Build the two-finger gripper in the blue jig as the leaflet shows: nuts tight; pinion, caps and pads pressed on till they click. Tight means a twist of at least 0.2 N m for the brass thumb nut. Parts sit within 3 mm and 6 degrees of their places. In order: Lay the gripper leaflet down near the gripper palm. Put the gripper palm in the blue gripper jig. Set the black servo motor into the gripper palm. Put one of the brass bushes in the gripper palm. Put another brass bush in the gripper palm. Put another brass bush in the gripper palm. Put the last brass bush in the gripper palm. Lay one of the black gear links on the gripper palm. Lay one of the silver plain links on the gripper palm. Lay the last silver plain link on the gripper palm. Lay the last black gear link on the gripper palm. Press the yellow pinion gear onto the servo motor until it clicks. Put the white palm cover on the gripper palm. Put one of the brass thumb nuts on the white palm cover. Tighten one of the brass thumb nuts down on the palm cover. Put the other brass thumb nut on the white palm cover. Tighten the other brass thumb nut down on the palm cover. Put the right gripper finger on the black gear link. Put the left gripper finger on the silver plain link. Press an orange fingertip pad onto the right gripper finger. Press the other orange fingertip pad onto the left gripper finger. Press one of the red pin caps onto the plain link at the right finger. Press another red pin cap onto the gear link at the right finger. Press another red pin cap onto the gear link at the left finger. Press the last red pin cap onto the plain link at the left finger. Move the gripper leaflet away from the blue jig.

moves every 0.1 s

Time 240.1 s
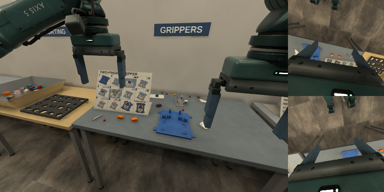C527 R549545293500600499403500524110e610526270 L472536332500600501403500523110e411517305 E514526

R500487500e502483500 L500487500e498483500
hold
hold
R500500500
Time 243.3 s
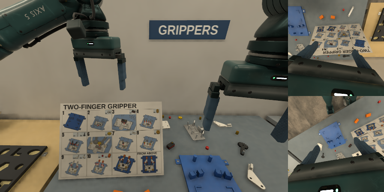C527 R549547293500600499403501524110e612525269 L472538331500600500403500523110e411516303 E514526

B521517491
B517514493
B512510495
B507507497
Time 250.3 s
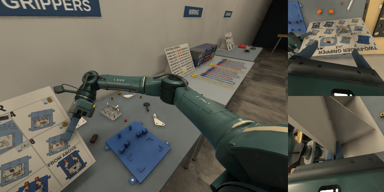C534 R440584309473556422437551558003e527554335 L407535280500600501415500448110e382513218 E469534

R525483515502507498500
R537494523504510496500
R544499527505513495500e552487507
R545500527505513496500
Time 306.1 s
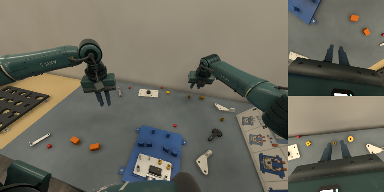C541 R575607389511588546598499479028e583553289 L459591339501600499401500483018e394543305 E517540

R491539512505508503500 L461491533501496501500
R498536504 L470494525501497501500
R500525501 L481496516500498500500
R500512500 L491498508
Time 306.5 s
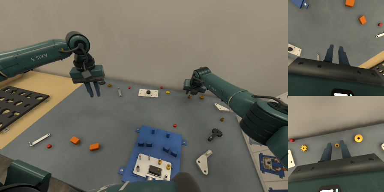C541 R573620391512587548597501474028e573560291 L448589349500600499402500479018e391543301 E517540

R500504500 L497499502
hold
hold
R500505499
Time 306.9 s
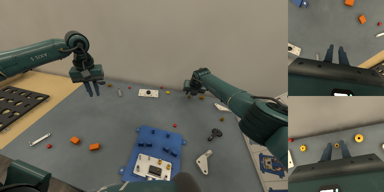C541 R573620391512587548597501475028e573561291 L448589349500600500402500479018e391543301 E517540

R500510498500501499500
R500513498
R500512499
R500507500
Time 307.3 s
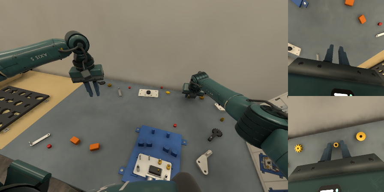C541 R574625390513587548596500474028e572563291 L448589349500600500402500479018e391543301 E517540

R500503501500500500472
hold
hold
hold
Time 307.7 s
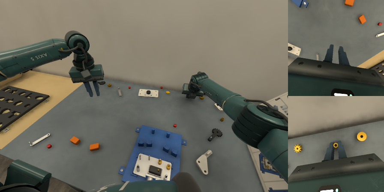C541 R573626391513587548597500474013e570563291 L448589349500600500402500479018e391543301 E517540

hold
hold
R501498500
R501490499
R500478500
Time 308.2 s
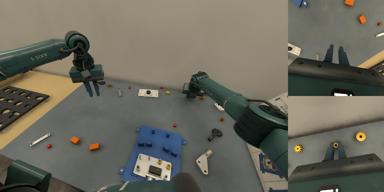C541 R574625391513587548596500474013e572562291 L448589349500600500402500479018e391543301 E517540

R500463500
R498453498
R492455490
R483466479
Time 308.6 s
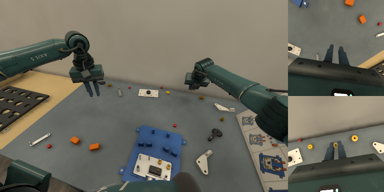C541 R572607389513587548596500474013e582554290 L448589349500600500402500479018e391543301 E517540

R474480467
R467492458
R464499454
R462501453499501501500e515496493
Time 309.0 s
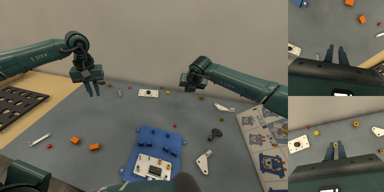C541 R559601372514587548597499474013e595552284 L448589349500600500402500479018e391543301 E517540

R461501451e509497496 Le500497500
R462501452e504498498
R462500452e498501501
R462502452499501500500e493501504
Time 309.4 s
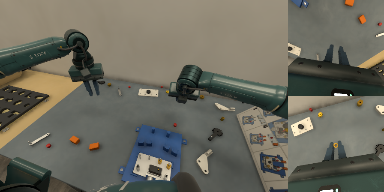C541 R545600354514587548596500473013e597550283 L448587349500600500402500479018e391541301 E517540

R461501453e489501506
R460501452
R461501453
R461501453
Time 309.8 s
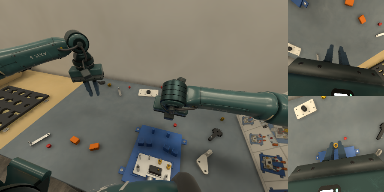C541 R527601331514587547596499472013e591551286 L448588349500600500402500479018e391541301 E517540

R461500453499501500500
R461500453e465497513
R461501453e460477514
R462503453e454471511 Le500500500
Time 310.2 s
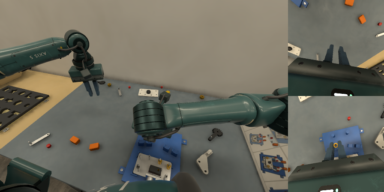C541 R511600311515587547596499471013e577548291 L448587349500600500402500479018e391541301 E517540

R467512458e456481508
R474521466e460500504
R484525479e475511501
R493522492e489512500 Le500503500
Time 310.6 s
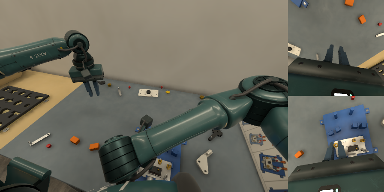C541 R500608297516587547596498471013e561545294 L448588349500600499402500479018e391541301 E517540

R499513499
hold
hold
hold
R500501501
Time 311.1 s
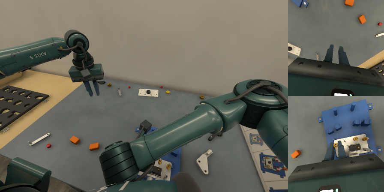C541 R500611296515587547596499471013e560547294 L448588349500600500402500479018e391541301 E517540

R500502501
R500503502
R500504501
R500505500
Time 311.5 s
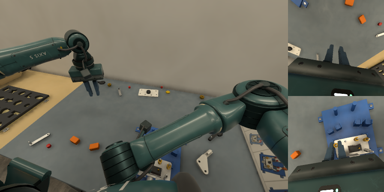C541 R500612297515587547596499471013e560548294 L448588349500600500402500479018e391541301 E517540

R500505500
R500505500
R500505500500500501500
R500506500
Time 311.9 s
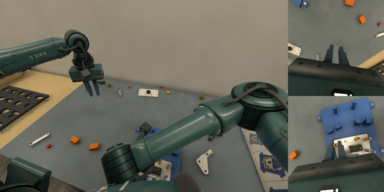C541 R500615297515587547596499471013e560549294 L448588349500600500402500479018e391541301 E517540

R500506500
R500505500
R500505500
R500505500
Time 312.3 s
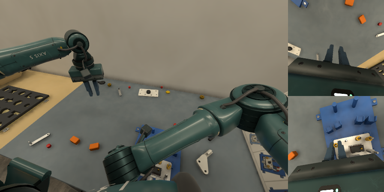C541 R500617297515587547596499471013e560550294 L448588349500600500402500479018e391541301 E517540

R500505500
R500505500
R500505500
R500506500
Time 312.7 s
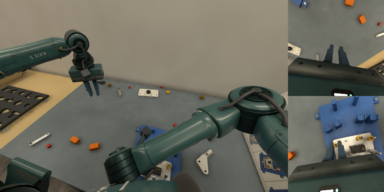C541 R500619297515587547596499471013e560552294 L448588349500600500402500479018e391541301 E517540

R500506500
R500504500
R499502500
R499502500
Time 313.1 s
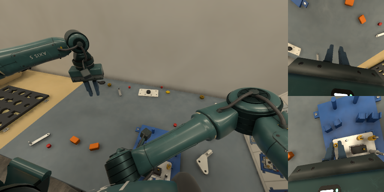C541 R500621297515587547596499471013e560553293 L448588349500600500402500479018e391541301 E517540

R500501500
hold
hold
R500500500500500500515
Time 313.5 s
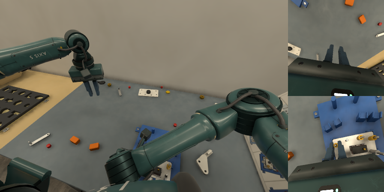C541 R500621297515587547596499471013e560553293 L448588349500600500402500479018e391541301 E517540

R500500500500500500505
hold
hold
R500495500
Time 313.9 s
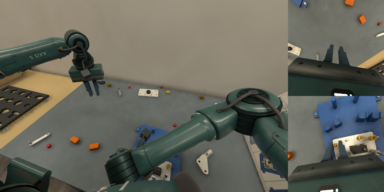C541 R500621297515587547596499471018e560553293 L448588349500600500402500479018e391541301 E517540

R500486501
R500474501
R503462502
R512460506498500500510
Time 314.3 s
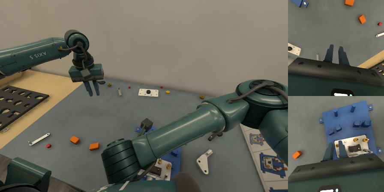C541 R501608297514587546596500471018e562547294 L448588349500600500402500479018e391541301 E517540

R528470513496500501500
R542483520494500502500
R551493524493500502500
R553500524493500502500
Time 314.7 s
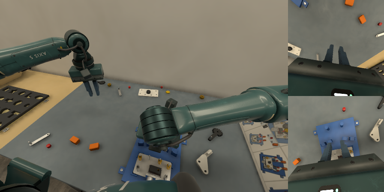C541 R519602306512592538596500471028e583542290 L448588349500600500402500479018e391541301 E517540

R554501525493500502500
R554501525492500502500
R554501525492500502500e544497471
R554502525493500502500
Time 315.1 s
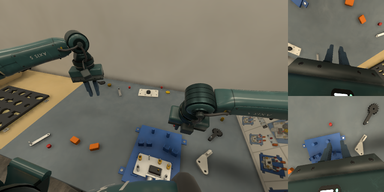C541 R541603316508596527596500471028e605543278 L448588349500600500402500479018e391542301 E517540

R554501525493500502500
R554501525493501502500
R554501525493500501500
R554501525492500501500
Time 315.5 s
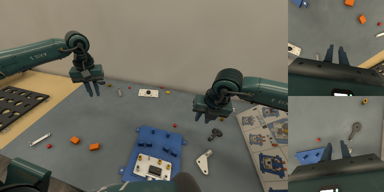C541 R565604327505598517596500471028e616543268 L448589349500600500402500479018e391541301 E517540

R553500525492500502500
R553500526493500502500
R554501526493500502500
R553504525493500502500
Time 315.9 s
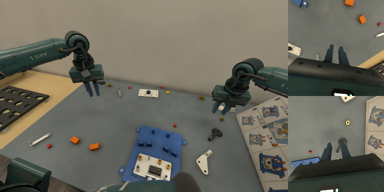C541 R588604338501600505596501471028e617545267 L448589349500600500402500479018e391541301 E517540

R550510523494500501500
R540520518495500501500
R523533511497500500500
R510538505
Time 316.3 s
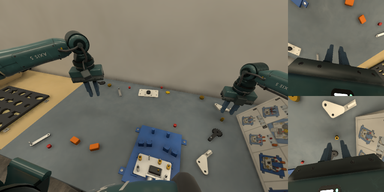C541 R602614345499600499596501470028e612549272 L448589349500600500402500479018e391541301 E517540

R503532502
R500520501
R499509500
hold
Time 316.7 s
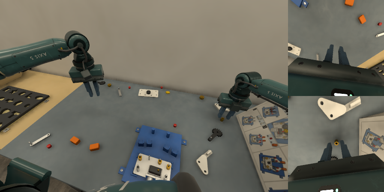C541 R602621345500600499596500471028e611554272 L448589349500600500402500479018e391541301 E517540

hold
hold
R500505499500499500500
R500510498500498500500
R500513498
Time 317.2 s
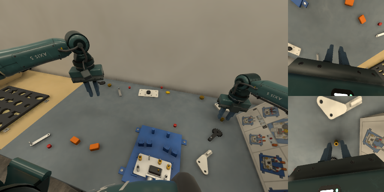C541 R602623344500600499596500472028e611554272 L448589349500600500402500479018e391541301 E517540

R500511499500499500500
R499507500
R500503500500500500472
R500501500
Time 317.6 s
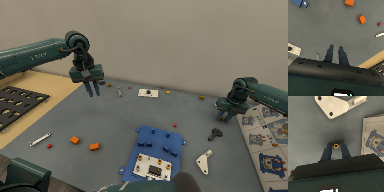C541 R602626344500600499596500473023e611556272 L448589349500600500402500479018e391541301 E517540

hold
hold
hold
hold
R500499500
